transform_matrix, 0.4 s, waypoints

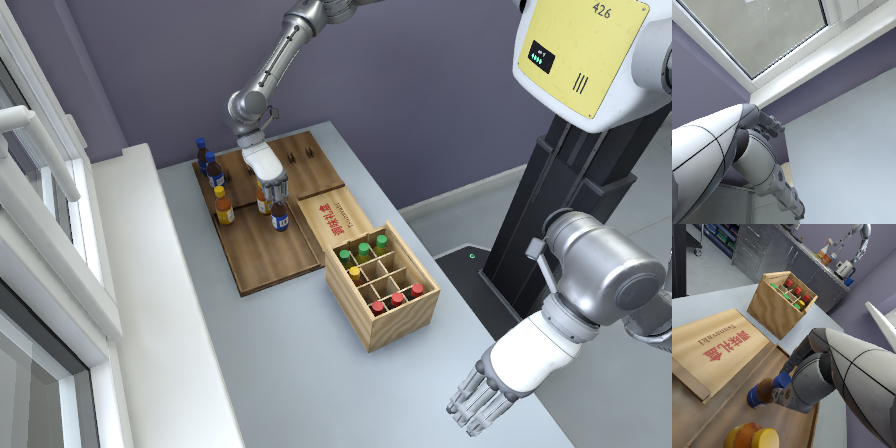R 648 -251 125, 0 0 -100, -15 99 0, 8, tips 16 33 134, 17 68 135, 7 47 77, -11 44 68. L 566 411 332, 0 0 -100, -98 -17 0, 104, tips 9 10 133, 25 -112 135, 7 -113 135, -11 -113 131. Base. Camera 867 538 964, -28 -58 -76, -90 43 0
right matrix: -0.989 -0.148 -0.003 0.648 -0.148 0.989 0.001 -0.251 0.002 0.002 -1.000 0.125; gripper: 0.008; thumb: 0.016 0.033 0.134; index: 0.017 0.068 0.135; middle: 0.007 0.047 0.077; ring: -0.011 0.044 0.068
left matrix: 0.174 -0.985 -0.001 0.566 -0.985 -0.174 -0.002 0.411 0.002 0.001 -1.000 0.332; gripper: 0.104; thumb: 0.009 0.010 0.133; index: 0.025 -0.112 0.135; middle: 0.007 -0.113 0.135; ring: -0.011 -0.113 0.131
base: 0.000 0.000 0.000

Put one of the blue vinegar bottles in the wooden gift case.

right matrix: -0.989 -0.150 0.000 0.648 -0.150 0.989 0.005 -0.251 -0.001 0.005 -1.000 0.155; gripper: 0.000; thumb: 0.017 0.049 0.129; index: 0.019 0.052 0.130; middle: 0.007 0.047 0.073; ring: -0.011 0.044 0.064
left matrix: 0.173 -0.985 0.001 0.566 -0.985 -0.173 -0.003 0.410 0.003 -0.001 -1.000 0.332
base: 0.001 0.001 0.001
